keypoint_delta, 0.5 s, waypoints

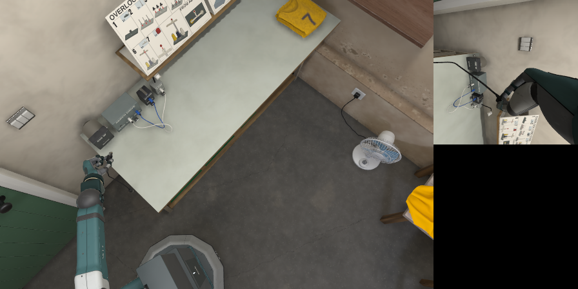R -431 1158 315, 41 67 62, -86 7 50, 1, tips 15 36 124, 16 60 125, 7 45 63. Base. Camera 1583, -2 95 31, 100 2 0

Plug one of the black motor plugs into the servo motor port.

R475468585496498505504498500t502520492i503480491m500500501 B500500500
